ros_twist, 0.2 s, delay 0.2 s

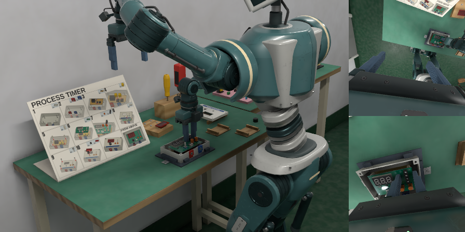R 381 29 49, 1 0 -100, 1 -100 0, 31. L 322 345 438, 0 0 -100, 0 -100 0, 110. Base. Camera -752 1198 818, 67 -64 -38, -71 -71 -4

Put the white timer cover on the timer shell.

right_twist: {linear: {x: -0.001, y: 0.000, z: 0.012}, angular: {x: 0.00, y: 0.00, z: 0.00}}
right_gripper: {position: 0.046}
left_twist: {linear: {x: 0.000, y: 0.000, z: 0.000}, angular: {x: 0.00, y: 0.00, z: 0.00}}
left_gripper: {position: 0.110}
cmd_vel: {linear: {x: 0.000, y: 0.000}, angular: {z: 0.00}}
